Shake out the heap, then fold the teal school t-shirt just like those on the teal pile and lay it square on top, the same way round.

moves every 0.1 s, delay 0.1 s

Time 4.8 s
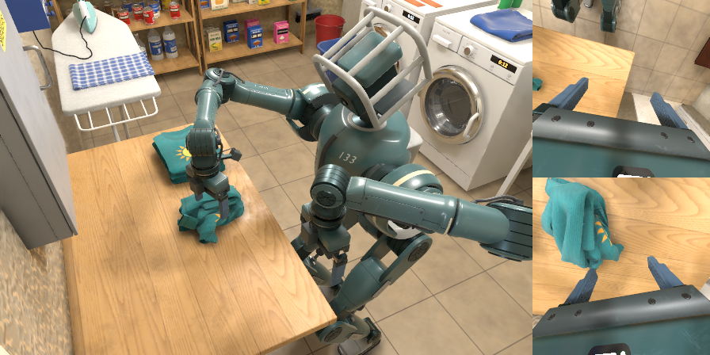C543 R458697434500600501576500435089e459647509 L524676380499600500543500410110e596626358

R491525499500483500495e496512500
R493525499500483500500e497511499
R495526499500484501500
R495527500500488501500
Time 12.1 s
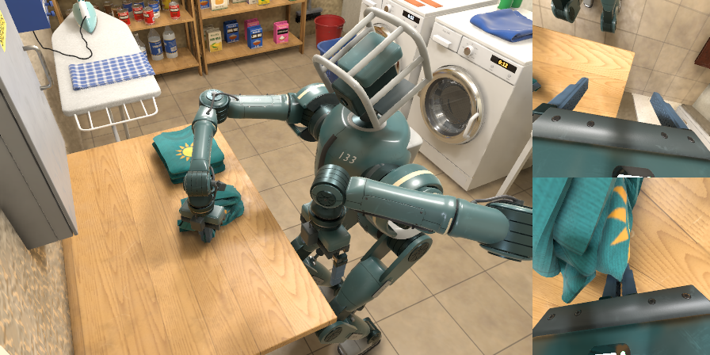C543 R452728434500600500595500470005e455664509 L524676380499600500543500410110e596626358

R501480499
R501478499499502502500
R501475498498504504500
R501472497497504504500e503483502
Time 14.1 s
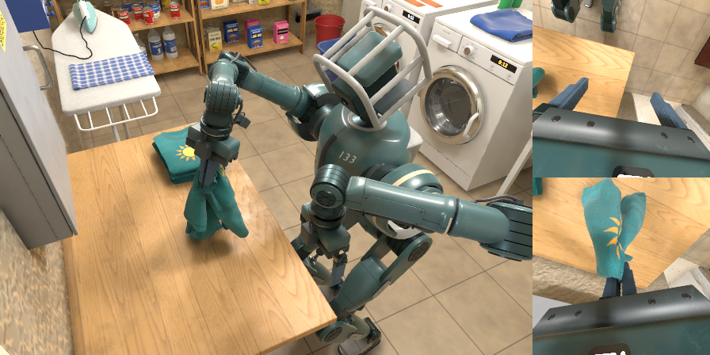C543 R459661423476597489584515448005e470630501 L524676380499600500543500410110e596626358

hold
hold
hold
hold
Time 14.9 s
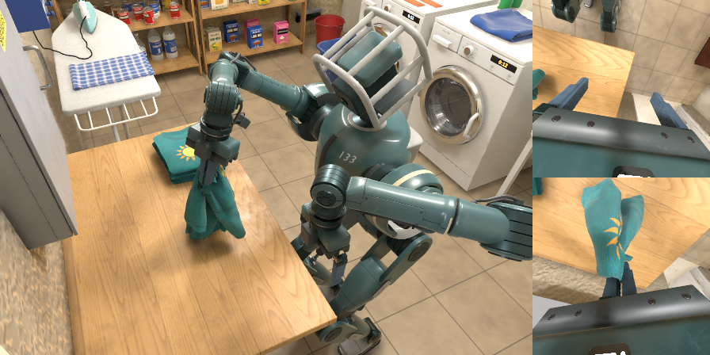C543 R459662423476597489584515449005e470630501 L524676380499600500543500410110e596626358

hold
hold
R500497500e502494501 L500497500
R500492500e502489501 L500492500e500492500
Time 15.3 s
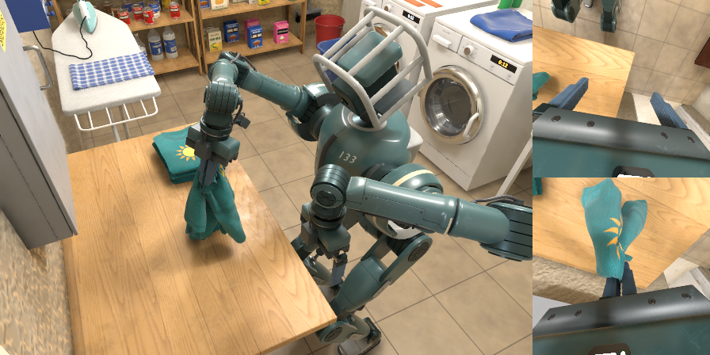C543 R459662423476597489584515449005e470630501 L524676380499600500543500410110e596626358

R500486500e501486501 L500487500e500487500
R500482500e500482500 L500483500e500483500
R500478500e501479500 L500478500e500479500
R500475500e501477499 L500474500e500477501
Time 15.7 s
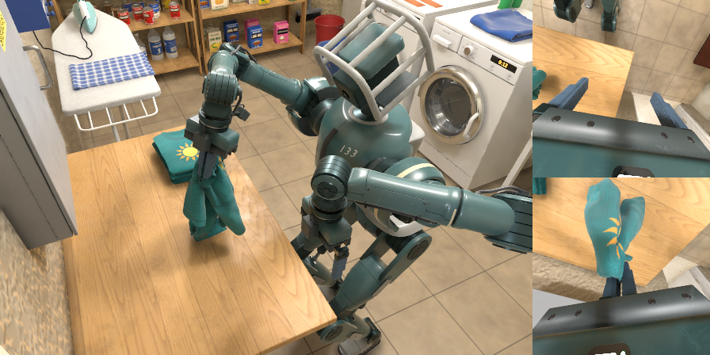C543 R459654423476597489584515449005e470622501 L524668380499600500543500410110e596619358

R500474500e501477499 L500474500e500477501
R500475500e501477500 L500476500e500477501
R500477500e501477500 L500478500e500478500
R500479500e500478500 L500479500e500479500
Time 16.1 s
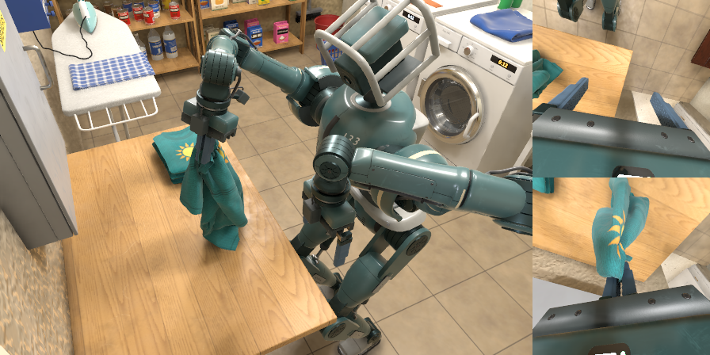C543 R459643423476597489584515449005e471612501 L524657380499600500543500410110e596609358

R500479500e500479500 L500479500e500479500
R500480500e500479500 L500480500e500479500
R500479500e500479500 L500479500e500479500
R500479500e500479500 L500480500e500479500
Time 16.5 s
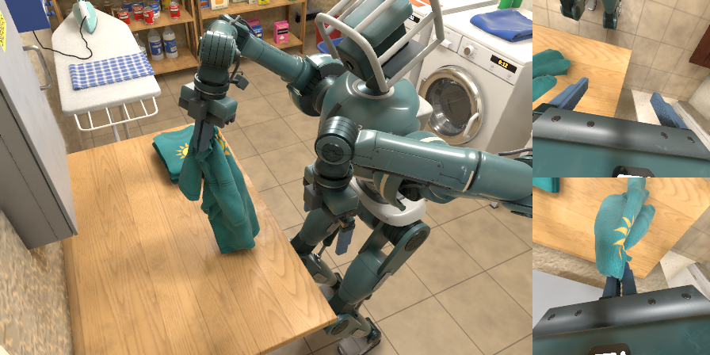C543 R459634423476597489584515449005e471603501 L524648380499600500543500410110e596600358

R500478500e500479500 L500479500e500479500
R500478500e500478500 L500478500e500479500
R500479500e500478501 L500479500e500479500
R500479500e500479501 L500479500e500479500
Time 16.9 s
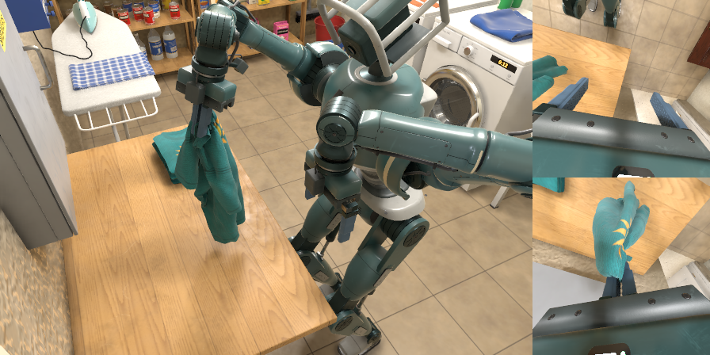C543 R459626423476597489584515449005e471596501 L524640380499600500543500410110e596593358

R500479500e500479500 L500479500e500479500
R500479500e500479500 L500479500e500479500
R500479500e500479500 L500479500e500479500
R500479500e500479501 L500480500e500479500
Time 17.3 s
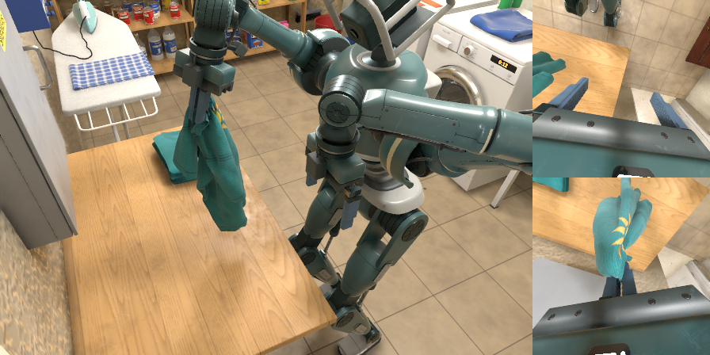C543 R459617423476597489584515448005e471587501 L524631380499600500543500410110e596584358

R500478500e500479501 L500479500e500479500
R500479501e500479501 L500479500e500479500
R500479501e500479501 L500479500e500479500
R500481500e500479500 L500480500e500479500
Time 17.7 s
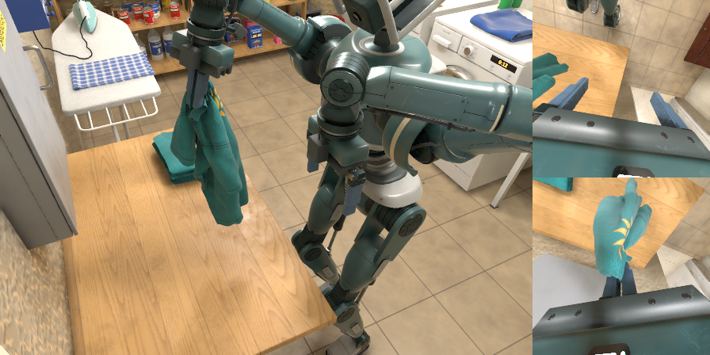C543 R459607423476597489584515449005e471576501 L524621380499600500543500410110e596573358

R500484500e499480501 L500484500e500480499
R500488500e498485501 L501489500e500485498
R500493500e499492501 L500494500e500492499
hold
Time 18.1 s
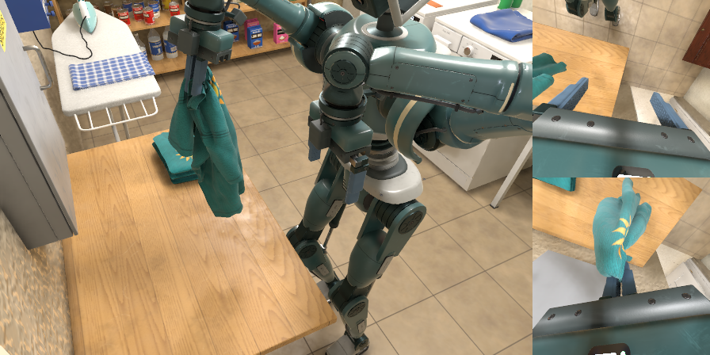C543 R459602423476597489584515448005e470570501 L524616380499600499543500410110e596567358

L500499500
hold
hold
hold
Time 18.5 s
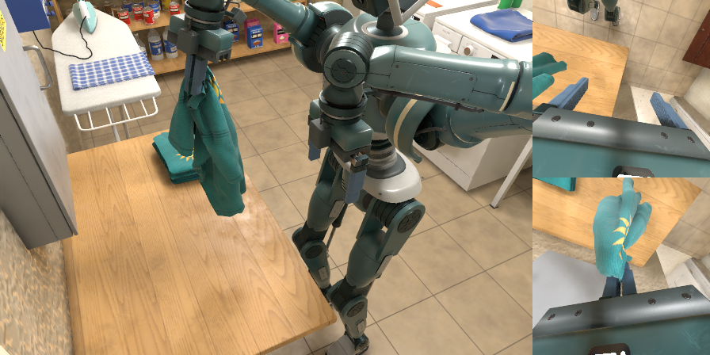C543 R459602423476597489584515448005e470570501 L524616380499600500543500410110e596566358

hold
hold
hold
hold
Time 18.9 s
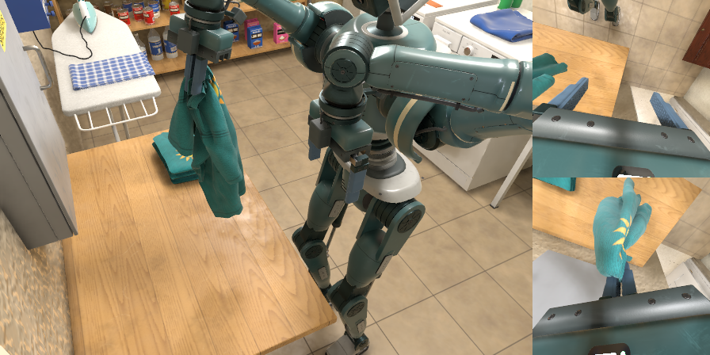C543 R459602423476597489584515449005e470570501 L524616380499600500543500410110e596566358

hold
hold
hold
hold
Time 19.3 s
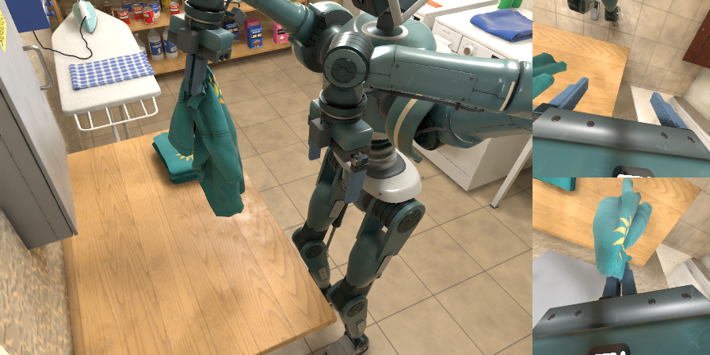C543 R459602423476597489584515449005e470570501 L524616380499600500543500410110e596566358

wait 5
R500483500
R500477500
R501523500
R500577499
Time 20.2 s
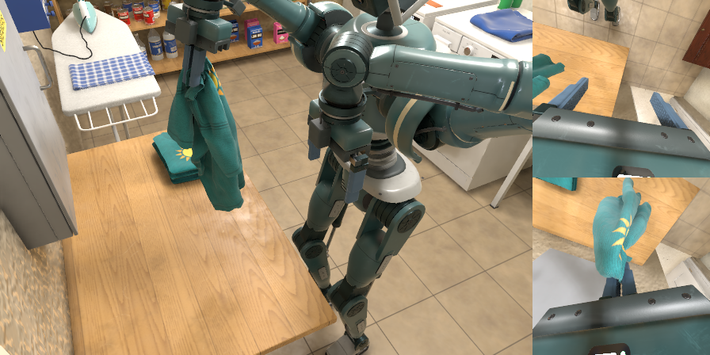C543 R458596423476597489584515448005e472568500 L524616380499600500543500410110e596566358

R498537500e489513506
R499449501e517478493
R504450501
R504534500
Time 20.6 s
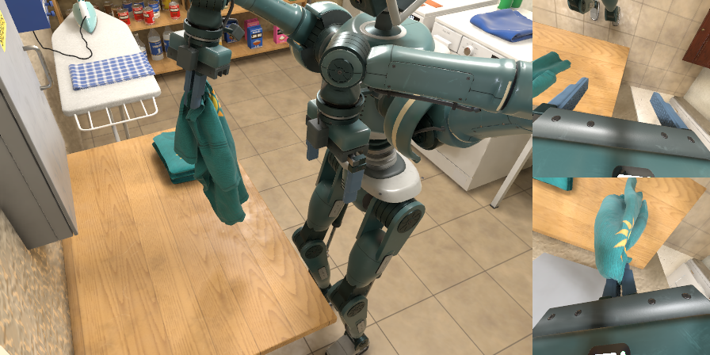C543 R458599423476597489584514448005e471569501 L524616380500600500543500410110e595566358

R497559500
R496486500
R502437501
R506496500e501497501
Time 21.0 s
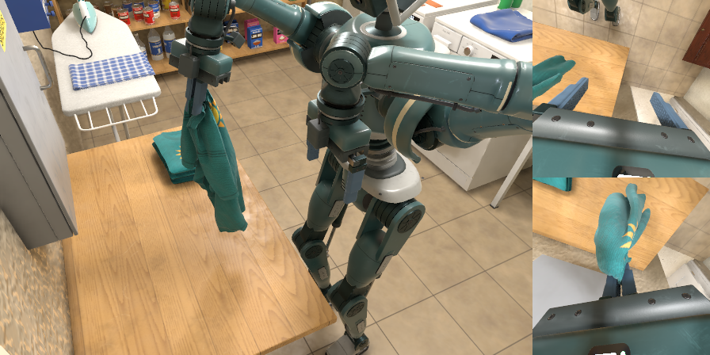C543 R457603423477597489584514448005e470569501 L523616380500600500543500410110e595566358

R501564499e483522509
R495529501e492510505
R498457501500500499500e513484495
R505449500
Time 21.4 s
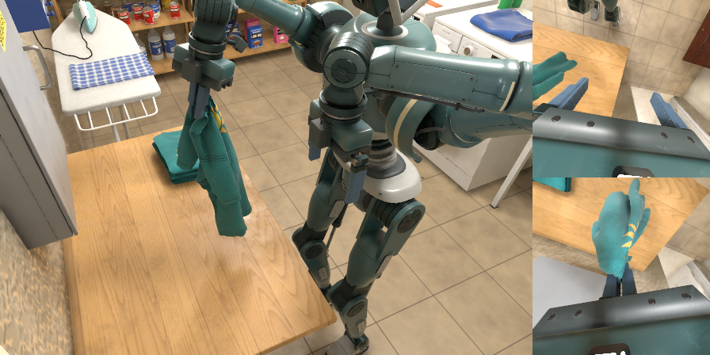C543 R457609423477597489584515448005e469571502 L523616380500600500543500410110e595566358

R505486500
hold
hold
R500501501
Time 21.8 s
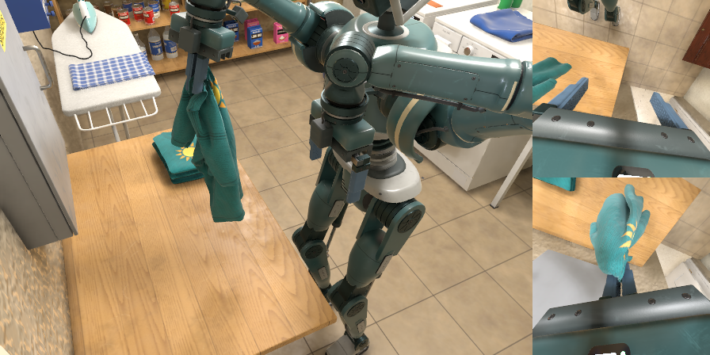C543 R458602423477597489584515449005e470569501 L524616380500600500543500410110e596566358

hold
hold
hold
hold
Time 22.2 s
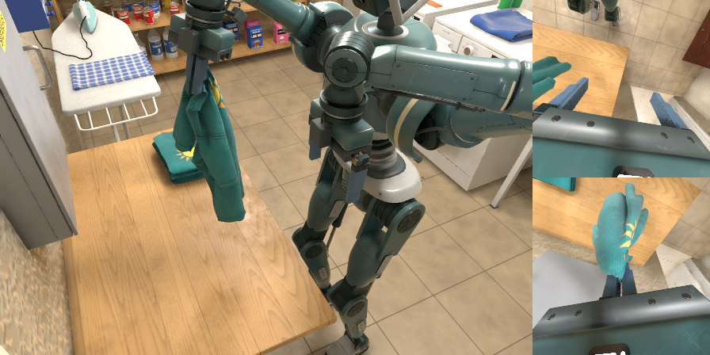C543 R459602423476597489584515449005e470570501 L524616380499600500543500410110e596566358

hold
hold
hold
hold
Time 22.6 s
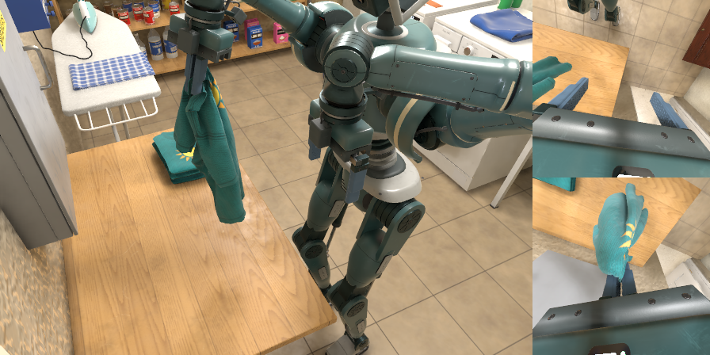C543 R459602423476597489584515449005e470570501 L524616380499600500543500410110e596566358

R500500500499507499500
R500500500497514497500
R501499500496518497500
R501499500496519497500
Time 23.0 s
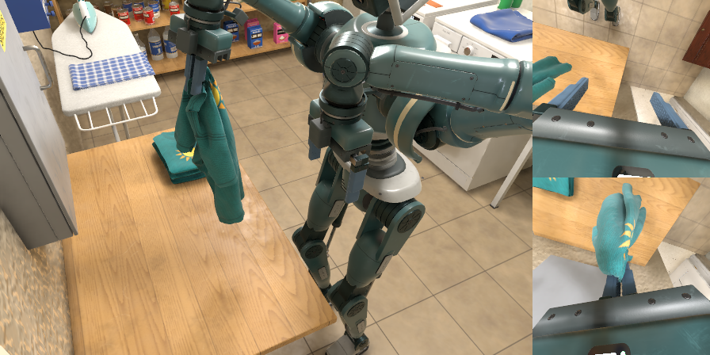C543 R459602423478597490577511438005e470569501 L524616380499600500543500410110e596566358

R500500500495527496500
R500500500494536495500
R500500500493541495500
R501500501493542495500e506493498
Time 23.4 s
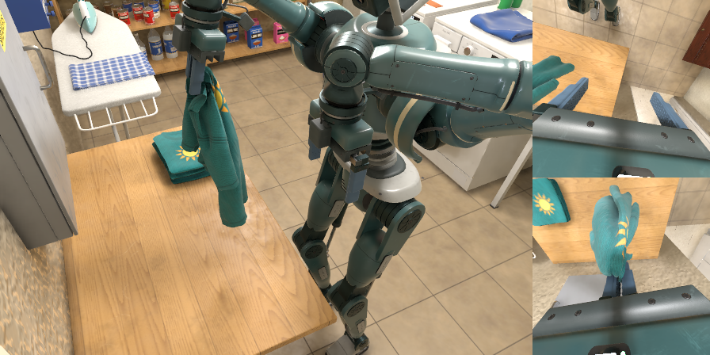C543 R459602423479597492544502410005e472568500 L524616380499600500543500410110e596566358

R501500501493542495500
R500499500493542495500
R500500500493542495500
R500500500493542495500
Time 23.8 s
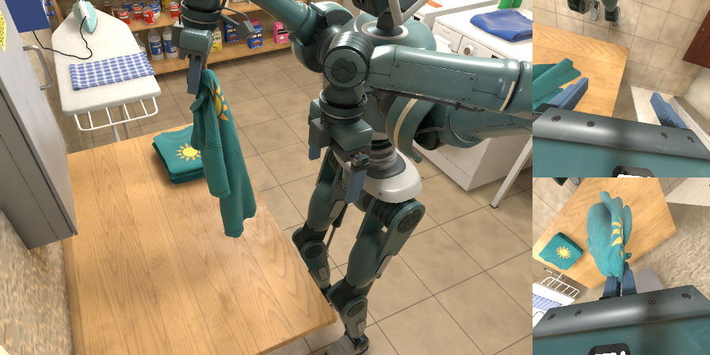C543 R459602423481598494491492401005e473566500 L524616380499600500543500410110e596566358

R500500500493542495500
R500500500493543495500e505494500
R500500499493542495500
R500500499493542495500
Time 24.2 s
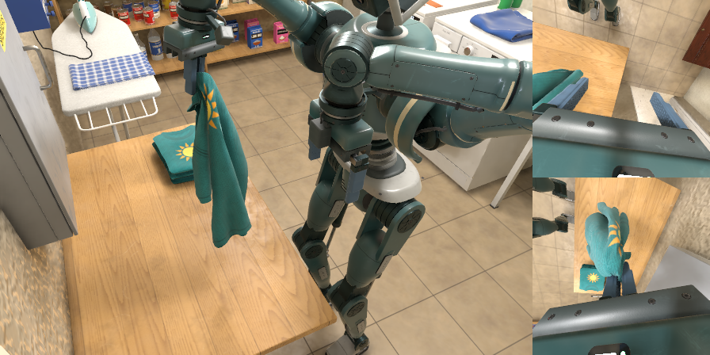C543 R459602423485599495435486426005e475565499 L524616380499600500543500410110e596566358

R500500500494542495500
R500499500496542496500
R500500500497541497500e508493495
R501500500498541497500
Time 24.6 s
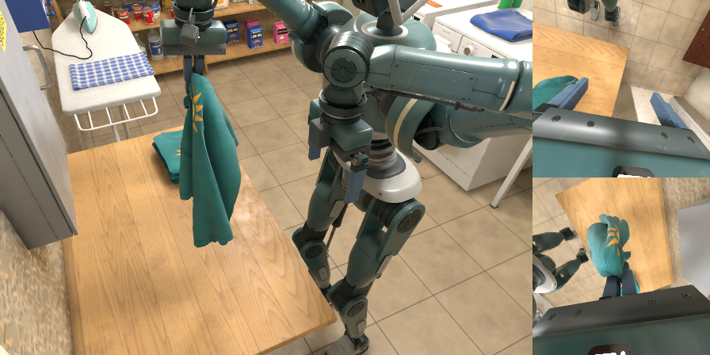C543 R459602423488599495403487478005e477563499 L524616380499600500543500410110e596566358

R501500501497541497500
R500500501497541497500
R499500500497541497500
R500500499497541497500
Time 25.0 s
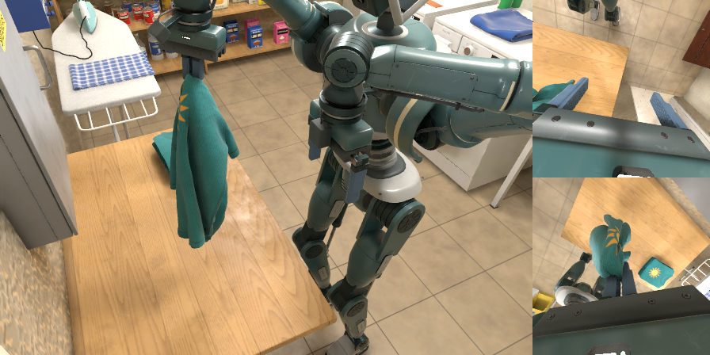C543 R459602424490600498407492537005e479561497 L524616380499600500543500410110e596566358

R501500500498541497500e507495496
R500499500498541497500
R500499500497541497500
R500500499497540497500
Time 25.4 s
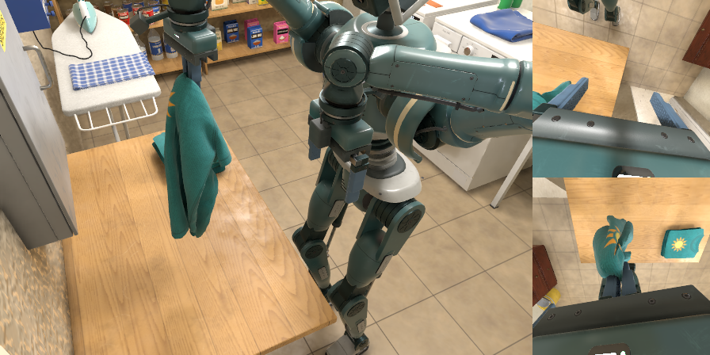C543 R459602423494600500444497583005e482559495 L524616380499600500543500410110e596566358

R500500500499531497500
R500500500500520497500
R501500500500515498500
R500500500501513498500
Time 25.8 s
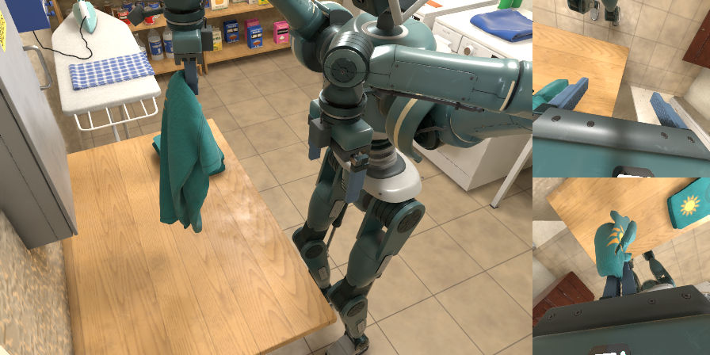C543 R459602423499600499489500599005e483559494 L524616380499600500543500410110e596566358

R500500500501508499500
hold
R500500500500501500500
hold
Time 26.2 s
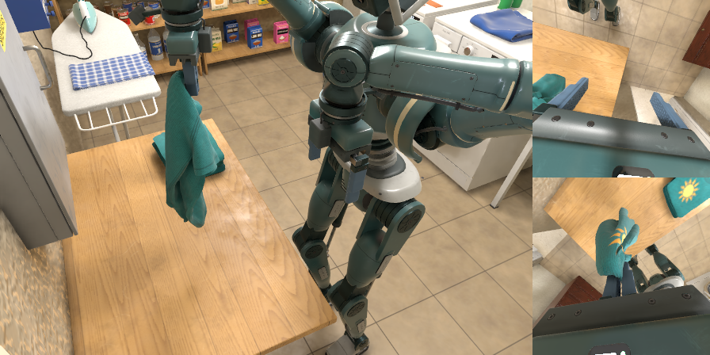C543 R459602423500600500499500600005e483559493 L524616380499600500543500410110e596566358

hold
hold
hold
hold
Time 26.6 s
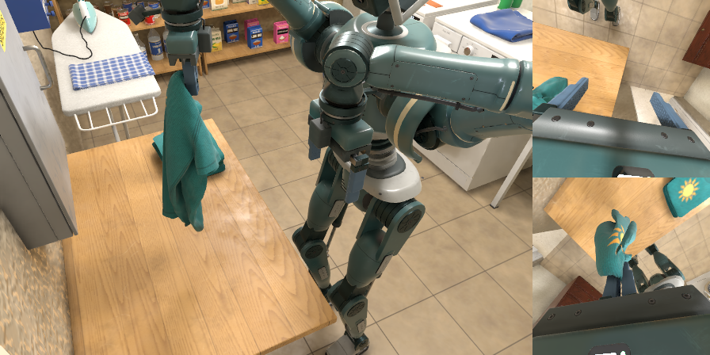C543 R459602423500600500499500600005e483559493 L524616380499600500543500410110e596566358

hold
hold
hold
hold
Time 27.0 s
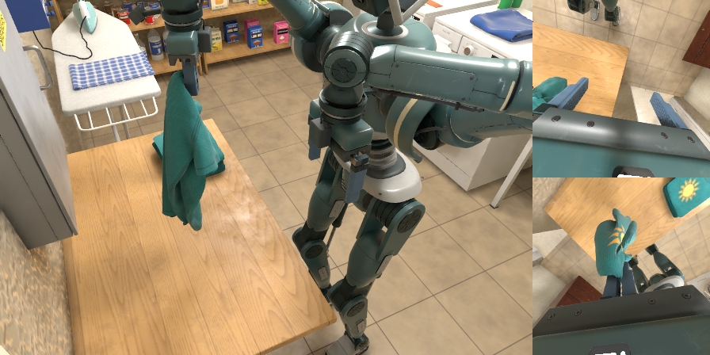C543 R459602423500600500499500600005e483559493 L524616380499600500543500410110e596566358

hold
hold
hold
hold
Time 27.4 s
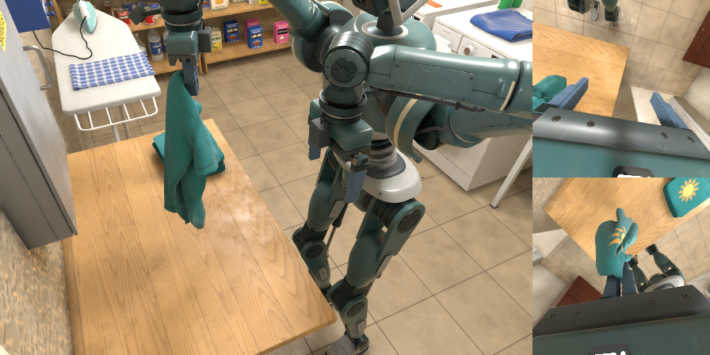C543 R459602423500600500499500600005e483559493 L524616380499600500543500410110e596566358

hold
hold
hold
hold
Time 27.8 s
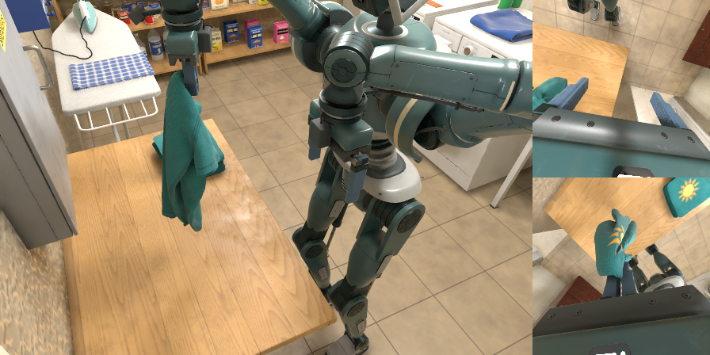C543 R459602423500600500499500600005e483559493 L524616380499600500543500410110e596566358

hold
hold
hold
hold
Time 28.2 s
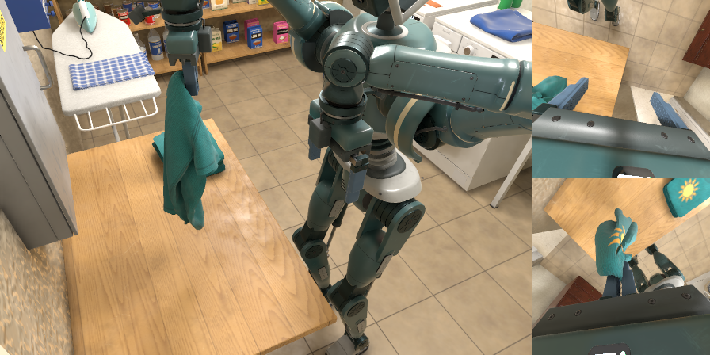C543 R459602423500600500499500600005e483559493 L524616380499600500543500410110e596566358

hold
L499501499502497502500
L498503498505491504500
L497506496508485506500e513511496
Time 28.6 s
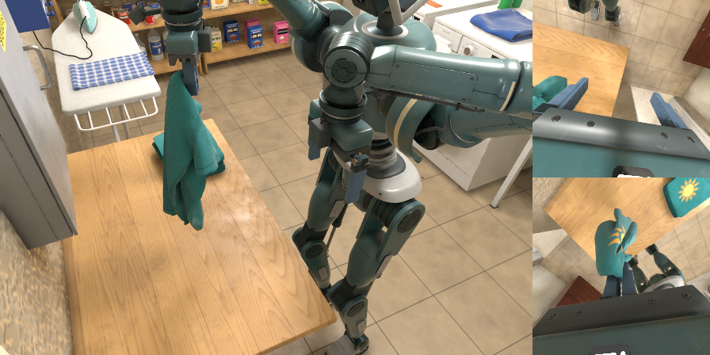C543 R459602423500600500499500600005e483559493 L524616379497600502546503411110e597568357

L494508495511479508500e518514495
L492509496515474510500e521521493
Re503497500 L489510497520470511500e523528490
L485511498524468512500e522534489
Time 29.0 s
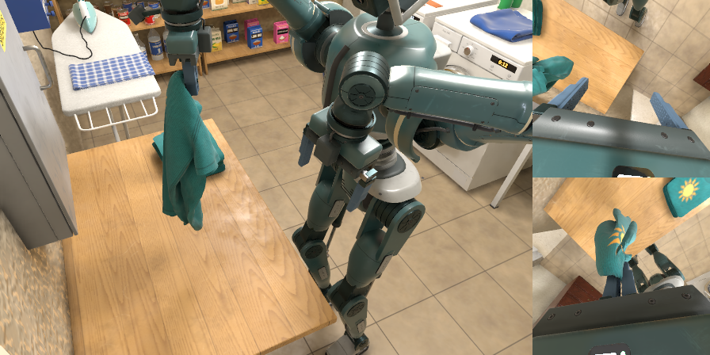C543 R459602423500600500499500600005e483559493 L522619378485598514567521428110e603573355

L481510501528467511500e520538489
L478509505532466509500e515543489
L475507508536468506500e510547488
L473504512538471504500
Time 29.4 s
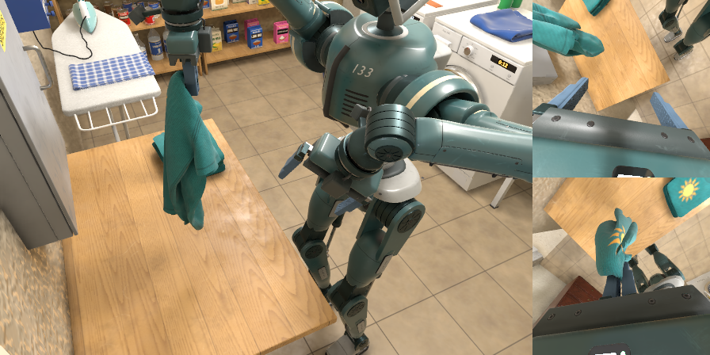C543 R459602423500600500499500600005e484559493 L512624379454579541584554490110e612594349

L471501516539474502500e498544490
L471499520540478500500e493545490
L472497523539482498500e489543492
L475495523536487497500e484536493
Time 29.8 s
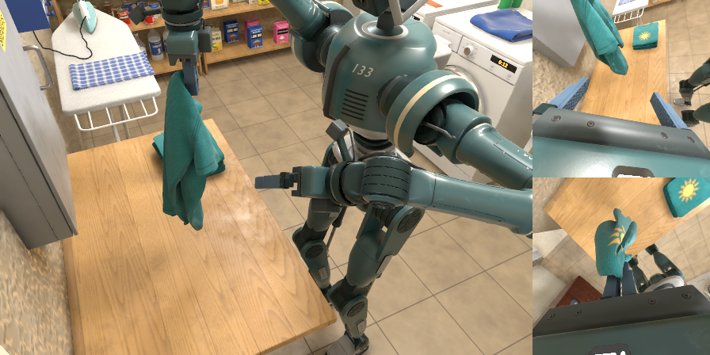C543 R459602423500600500499500600005e484558493 L502624385436552557577547544110e611609346

L478494523532491496500e483529495
L482493522527494496500e484522496
L486495519522496495500e486517497
L490497514516497496500
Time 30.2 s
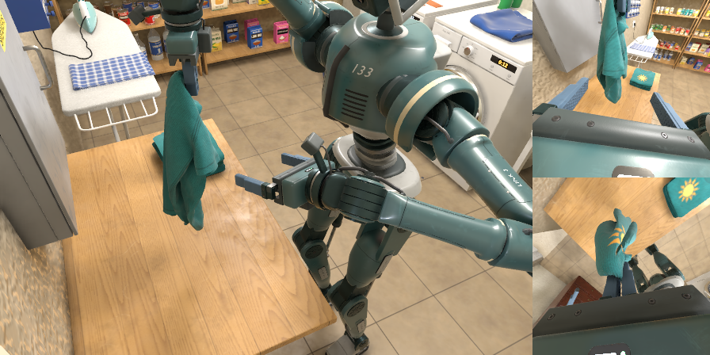C543 R459602423500600500499500600005e484559493 L491622396429523566570511571110e602624344

L494498509510498498500
hold
L500500501
hold
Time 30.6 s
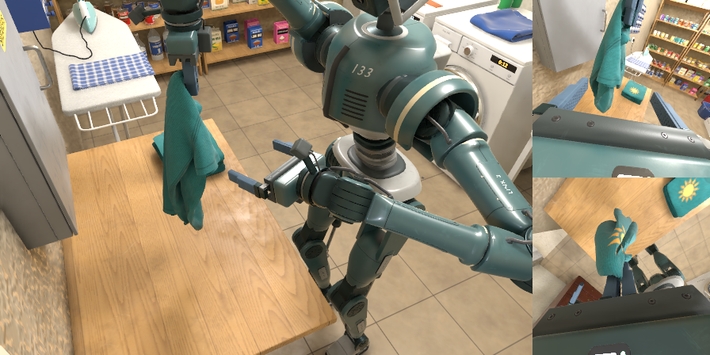C543 R459602423500600500499500600005e484559493 L489621399428517567569500573110e600626343

hold
R500500500500506500500
R499501500500512500500
R498501500500515500500
R498501499500515500500
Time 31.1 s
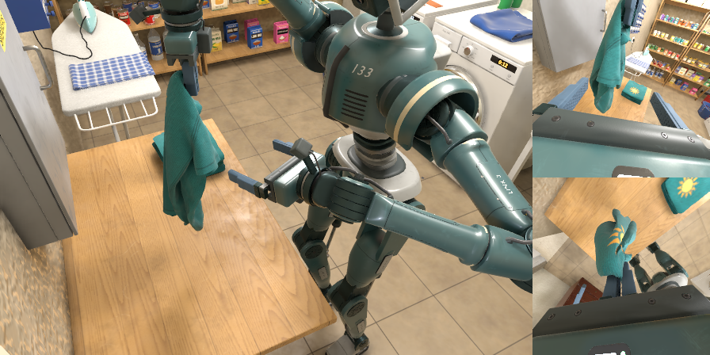C543 R459602423500600501510499599005e484558493 L489621399428517568569500573110e600626343

R498501499500517500500
R497501500500519500500
R497501500500520500500
R497502500500520500500
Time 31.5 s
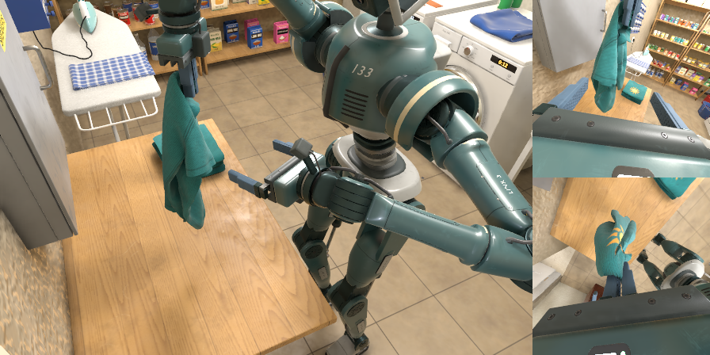C543 R458603423500600500535499594005e485558492 L489621399428517567569500573110e600626343

R497502499500519500500
R497502499500520500500
R496503499500520500500
R496502500500520500500
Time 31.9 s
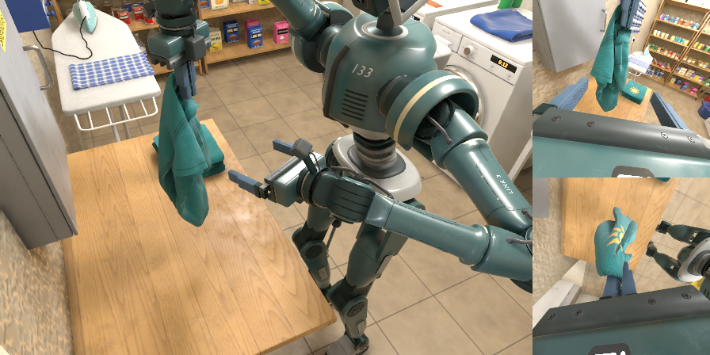C543 R456603423500600500557499582005e485558491 L489621399428517567569500573110e600626343

R496502500500520500500e498502499
R497502499500520500500e498502499
R497502499500520500500
R497502499500520500500e498502499
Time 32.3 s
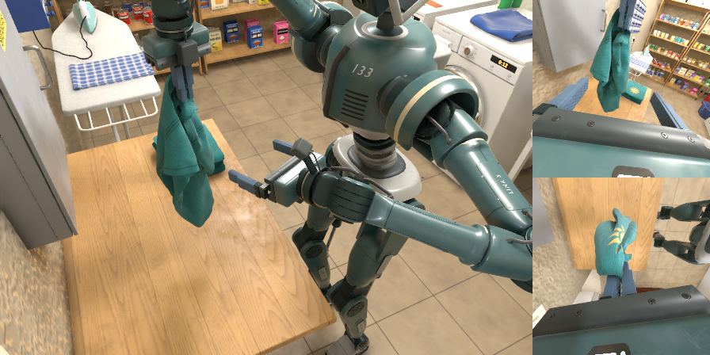C543 R455604423501600500579499562005e485559491 L489621399428517567569500573110e600626343

R498501499500520500500
R498501500500519500500e498502500
R498501499500516500500
R499501499500513500500
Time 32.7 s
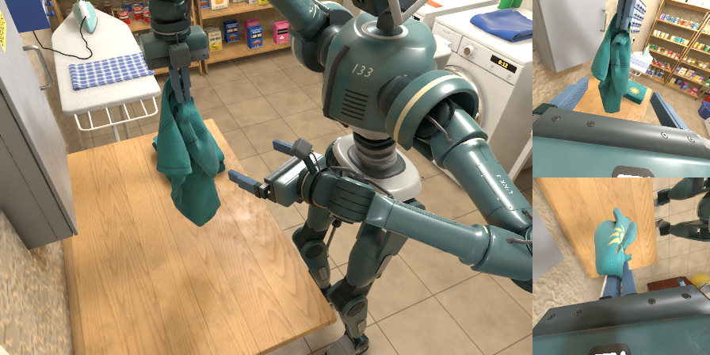C543 R454605422500600500594500534005e484560490 L489621399428517567569500573110e600626343

R499501500500511500500
R499500500500510500500
R499500500500506500500
hold
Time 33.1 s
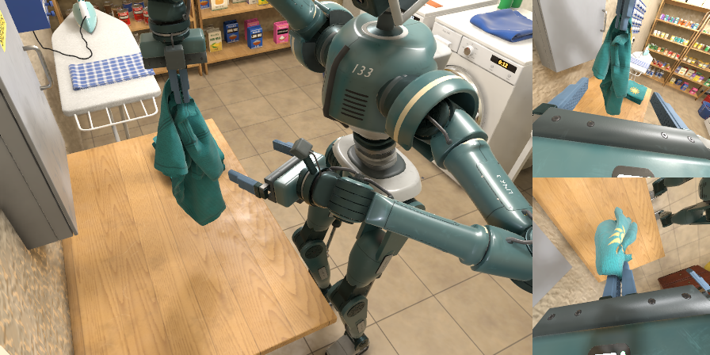C543 R453606422500600500598500520005e485559490 L489621399428517567569500573110e600626343

hold
hold
hold
hold
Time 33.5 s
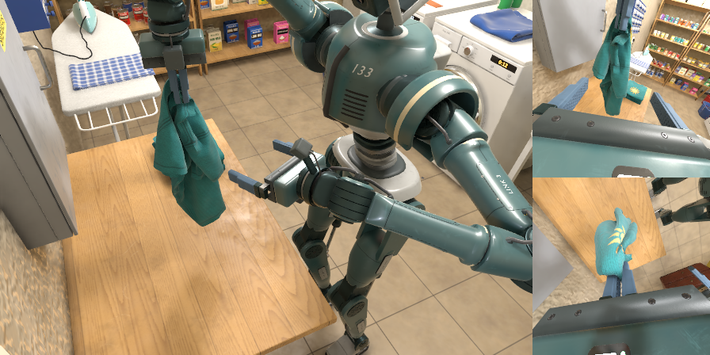C543 R453606422500600500598500519005e485559490 L489621399428517567569500573110e600626343

hold
R500499500500501500500
hold
hold
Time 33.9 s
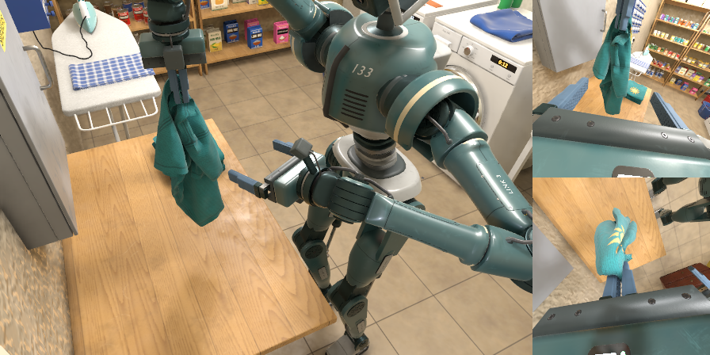C543 R453606422500600500598500518005e485559490 L489621399428517567569500573110e600626343

hold
hold
hold
hold
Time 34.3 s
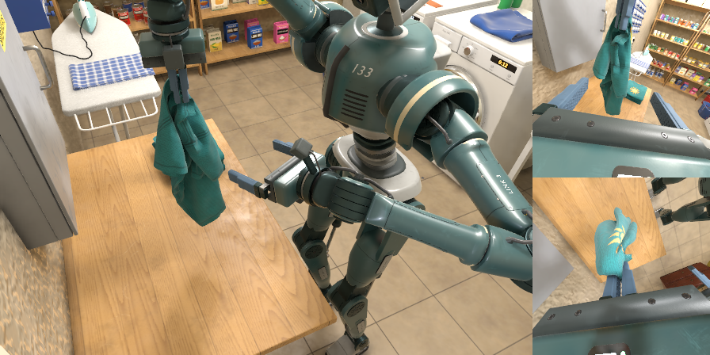C543 R453605422500600500598500518005e485559490 L489621399428517567569500573110e600626343

hold
hold
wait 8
L485505510500500500487
L470509521500499500473
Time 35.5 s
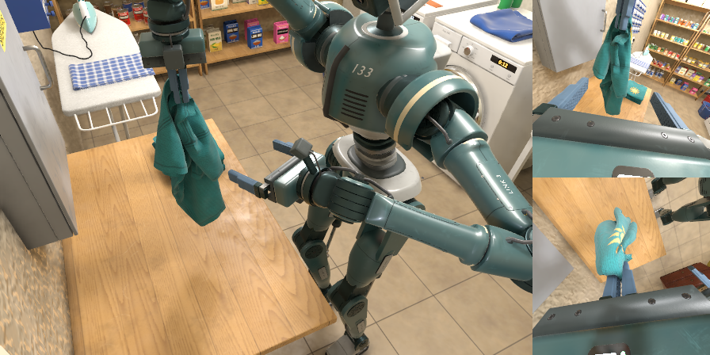C543 R453605422500600500598500518005e485559490 L487622401428517567568500573109e597628343

L464510525
L468510523500499500470
L473509521500499500500
R501500500 L476507519500498500480
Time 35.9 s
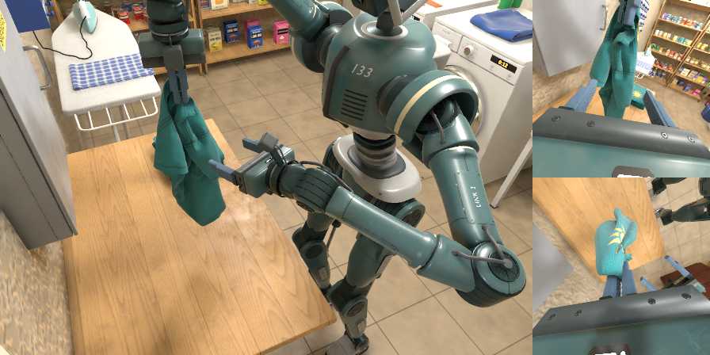C543 R453605422500600500598500518005e485559490 L473626410427517566567500574073e579636343

L479506517
L481505515500499500490
L484504514
L486503513500500500492
